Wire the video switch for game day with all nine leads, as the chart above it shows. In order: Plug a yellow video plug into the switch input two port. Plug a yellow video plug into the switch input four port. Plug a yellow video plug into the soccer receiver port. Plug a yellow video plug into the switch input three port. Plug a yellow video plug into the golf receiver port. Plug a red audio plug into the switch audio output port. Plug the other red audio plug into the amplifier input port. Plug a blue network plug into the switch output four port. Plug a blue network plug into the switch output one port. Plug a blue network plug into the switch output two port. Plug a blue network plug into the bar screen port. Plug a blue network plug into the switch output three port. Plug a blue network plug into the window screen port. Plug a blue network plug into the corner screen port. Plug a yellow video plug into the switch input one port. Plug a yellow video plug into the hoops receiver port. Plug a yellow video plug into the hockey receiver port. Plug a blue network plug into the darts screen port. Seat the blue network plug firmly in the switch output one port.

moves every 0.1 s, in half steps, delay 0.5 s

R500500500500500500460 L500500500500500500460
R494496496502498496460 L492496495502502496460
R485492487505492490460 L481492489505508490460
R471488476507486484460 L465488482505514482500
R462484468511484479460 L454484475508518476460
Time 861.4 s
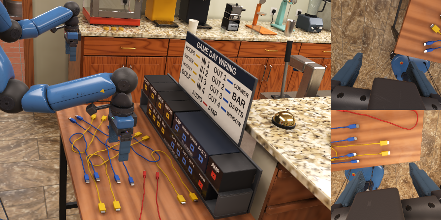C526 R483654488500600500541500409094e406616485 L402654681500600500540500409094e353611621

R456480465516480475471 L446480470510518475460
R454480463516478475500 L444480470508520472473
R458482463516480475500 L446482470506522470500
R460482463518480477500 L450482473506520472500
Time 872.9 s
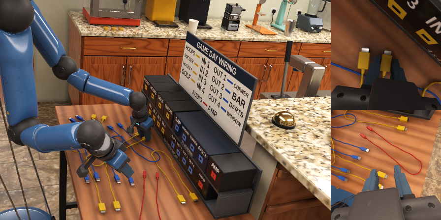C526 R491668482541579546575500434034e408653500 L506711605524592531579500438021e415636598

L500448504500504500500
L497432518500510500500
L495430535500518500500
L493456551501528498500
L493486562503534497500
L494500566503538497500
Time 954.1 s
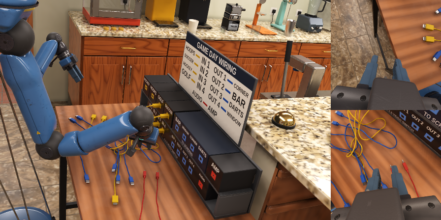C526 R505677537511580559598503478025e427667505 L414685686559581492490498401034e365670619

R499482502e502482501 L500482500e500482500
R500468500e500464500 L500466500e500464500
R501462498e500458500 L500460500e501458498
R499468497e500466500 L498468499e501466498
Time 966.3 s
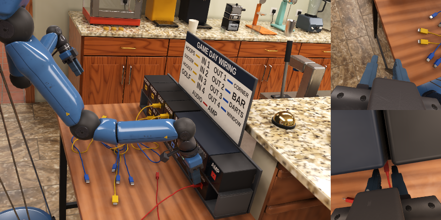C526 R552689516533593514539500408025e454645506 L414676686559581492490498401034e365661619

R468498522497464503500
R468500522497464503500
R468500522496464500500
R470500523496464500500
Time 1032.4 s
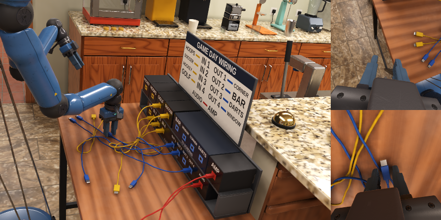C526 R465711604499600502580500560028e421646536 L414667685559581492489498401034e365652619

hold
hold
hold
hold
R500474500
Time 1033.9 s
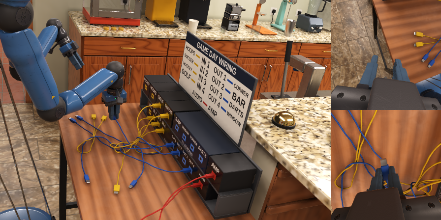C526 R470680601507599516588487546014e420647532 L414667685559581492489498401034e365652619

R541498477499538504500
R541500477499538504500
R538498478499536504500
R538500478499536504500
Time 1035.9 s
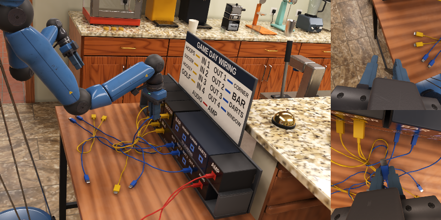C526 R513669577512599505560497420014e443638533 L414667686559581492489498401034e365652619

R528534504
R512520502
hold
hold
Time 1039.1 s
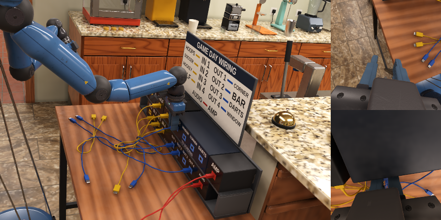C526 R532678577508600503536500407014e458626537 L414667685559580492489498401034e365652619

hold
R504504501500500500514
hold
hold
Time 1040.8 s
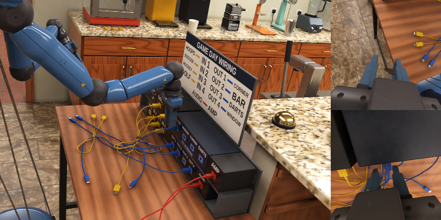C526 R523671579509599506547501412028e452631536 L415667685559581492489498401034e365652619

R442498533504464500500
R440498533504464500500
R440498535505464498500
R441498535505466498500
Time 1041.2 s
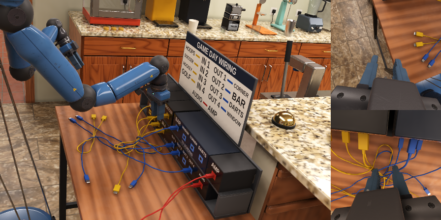C526 R511671585510599510567501426028e443637536 L414667686559581492489498401034e365652619

R442498533506466500500
R442496533506464500500
R440498533507464498500
R440498533507464498500
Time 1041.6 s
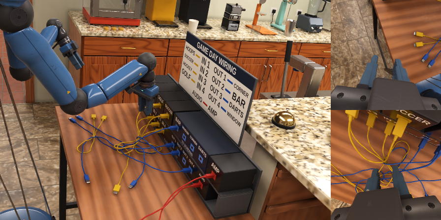C526 R498670593508598516585502447028e436641535 L414667685559581492489498401034e365652619

R440498533506464500500
R440496533506464502500
R442496533506466500500
R441498535506466500500
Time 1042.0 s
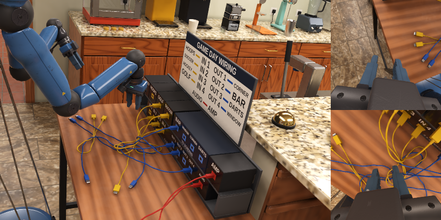C526 R485670601503597522596503472028e431643535 L414667685559581492489498401034e365652619

R440498533506464502500
R440498533506464502500
R442498533506464502500
R442496533506464502500
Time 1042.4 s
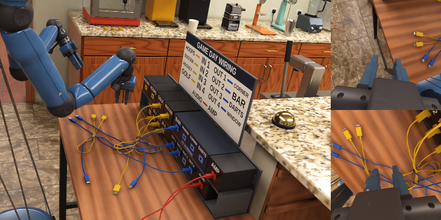C526 R472669608497596527600503499028e426644536 L414667685559581492489498401034e365652619

R440496533506466502500
R440496533506466502500
R440496533507464503500
R440500533507464505500
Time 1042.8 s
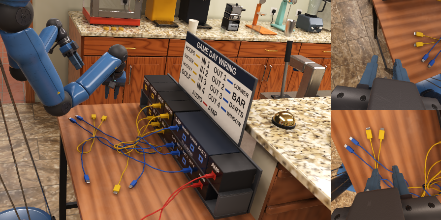C526 R459669616488595529596504527028e424644538 L414667685559581492489498401034e365652619

R440504533505464504500
R446522529503468503500
R452546524503472503500
R463562518504480501500
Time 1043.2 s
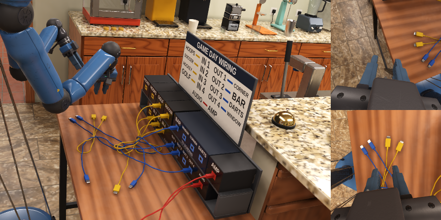C526 R445668623479593529585503552028e421643542 L414667685559581492489498401034e365652619

R477568510504488501500
R483570506502492501500
R487570506502494501500
R490560505502496501500
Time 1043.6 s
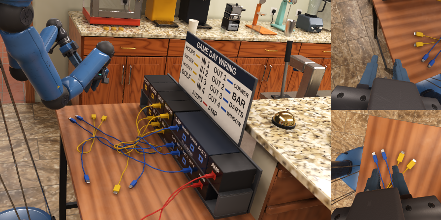C526 R433674630469592524569504572028e419642546 L414667686559581492489498401034e365652619

R490548503502496501500
R494528500
R498510499
R500500500500500500500
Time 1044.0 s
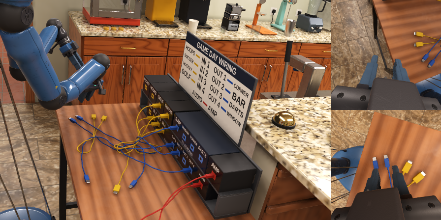C526 R428691632466591523563503577028e417643545 L414667685559581492489498401034e365652619

hold
hold
hold
hold
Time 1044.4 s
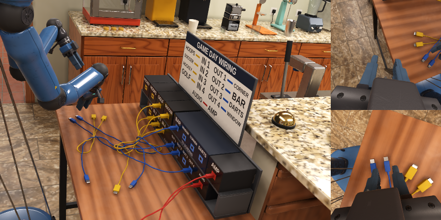C526 R427696632466591523562503578028e417643544 L414667686559581492489498401034e365652619

R503498499
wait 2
R495520502501502498500
R492540505500502496500
R492552503500502494500
R494552504502502494500
R497544501
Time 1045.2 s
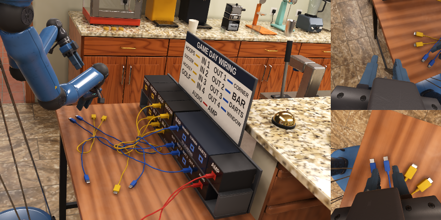C526 R428696632466591523562503578028e417643545 L414667685559581492489498401034e365652619

R500530500
R500516500
hold
hold
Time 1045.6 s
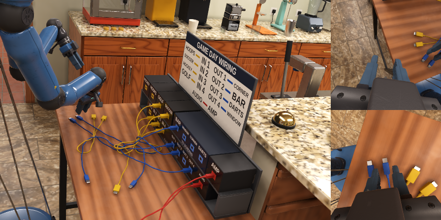C526 R426705633469592524563501578028e416643545 L414667686559581492489498401034e365652619

R500500500500500500472
hold
R500498500
hold
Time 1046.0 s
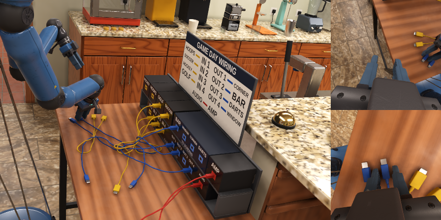C526 R426711633470592524563500577028e416643545 L414667685559581492489498401034e365652619

hold
hold
hold
hold
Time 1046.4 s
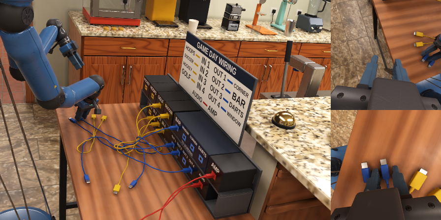C526 R426711633470592524563500577015e416643545 L414667685559581492489498401034e365652619

R501476498
R503450497500502500500
R507426494500504500500
R510408491500506500500
R515398489500508500500
R520398486499512502500
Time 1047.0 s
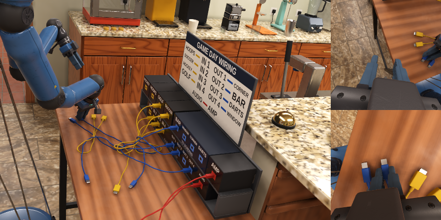C526 R426710633470592524563500577014e416643545 L414667686559581492489498401034e365652619

R529404479499516502500
R539414470500522500500
R553440458500528500500
R562464451499534502500
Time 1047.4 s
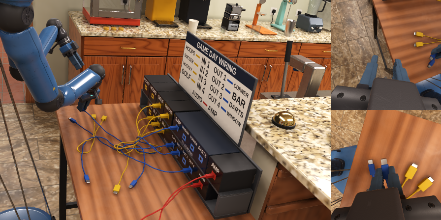C526 R428692632471592526566499575014e415644542 L414667685559581492489498401034e365652619

R567484449499536502500
R567496449498536499500
R566500450498536499500
R566502450500536500500
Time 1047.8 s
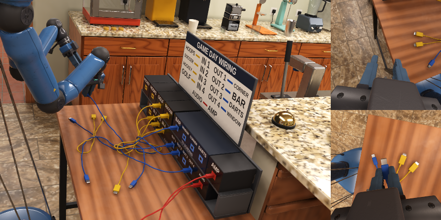C526 R435672626475592530576499564014e418645539 L414667686559581492489498401034e365652619

R567500449501536498500
R565500448501538498500
R564500450500536500500
R565500448500536500500
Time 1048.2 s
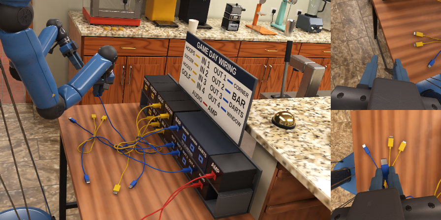C526 R450669615483592535591500541014e419648532 L414667685559581492489498401034e365652619

R567498449500536500500
R566500450498536499500
R564500450498536499500
R565500448501536498500
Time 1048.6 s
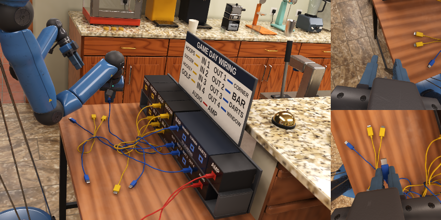C526 R465669603494592539599500514014e420649526 L414667685559581492489498401034e365652619

R565500448501536498500
R565500448500536500500
R564498450500536500500
R566498450498536499500
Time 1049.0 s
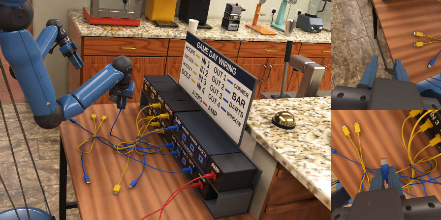C526 R481669591506592539599500483014e421649522 L414667686559581492489498401034e365652619

R566498450499536497500
R565500448501538498500
R565500448500538500500
R565498448500536500500
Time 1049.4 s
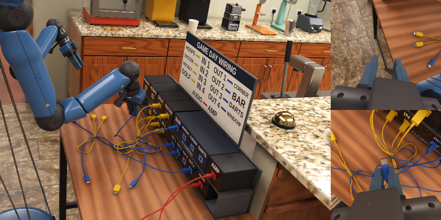C526 R494669580516592537591501460014e424649520 L414667685559581492489498401034e365652619

R565498448499536497500
R565500448499536497500
R566504450500536500500
R564516452500534500500
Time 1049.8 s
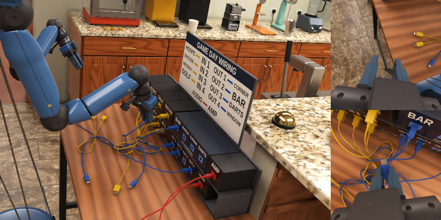C526 R509669569526592531576500435014e429648519 L414667686559581492489498401034e365652619

R554538461501528498500
R540558473501520498500
R525570484498512499500
R513572494498506499500
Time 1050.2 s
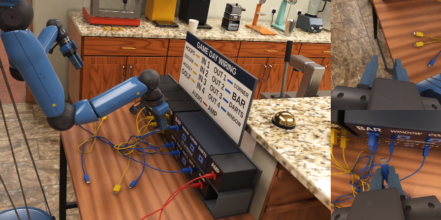C526 R524670557534592522555500417014e436646518 L414667685559581492489498401034e365652619

R506572500
R506570500
R506558500500502500500
R504544500
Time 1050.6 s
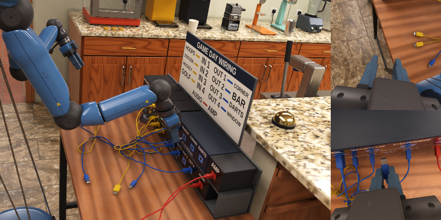C526 R535679550537591516538500408014e438644517 L415667685559581492489498401034e365652619

R500524500
hold
hold
R500498500
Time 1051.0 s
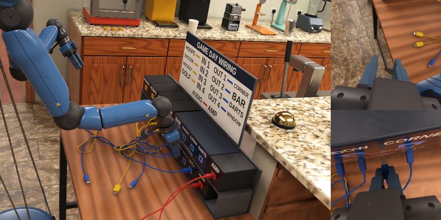C526 R537695549538592514537499407014e438644517 L414667686559581492489498401034e365652619

hold
R504500501
R507502503502500501500
R509500505
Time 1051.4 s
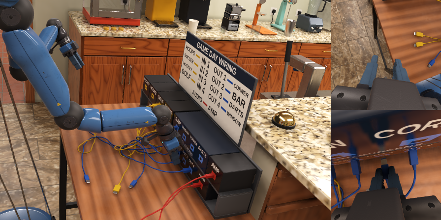C526 R537700549538591514536499407014e438644517 L414667685559581492489498401034e365652619

R509498504
R509498504
R511498504
R511498504
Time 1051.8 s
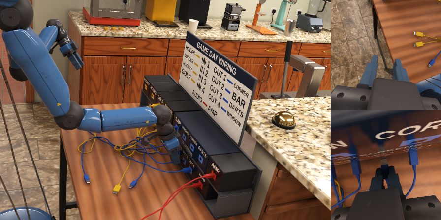C526 R538700550538591514536500407014e439644518 L414667685559581492489498401034e365652619

R513498505
R515500506
R517500506
R519500507
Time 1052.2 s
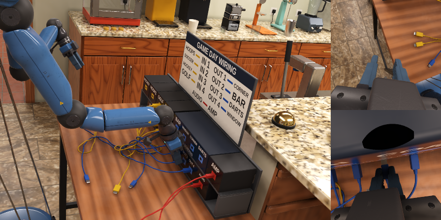C526 R540700550537592515536500407014e442643518 L414667685559581492489498401034e365652619

R521500508
R521500508
R526500510
R530500511
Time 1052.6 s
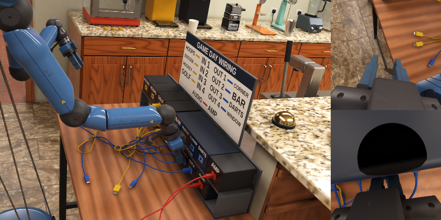C526 R541700551536592514536500407014e444641519 L414667685559580492489498401034e365652619

R534500511
R538500512
R507508503500500500500
hold
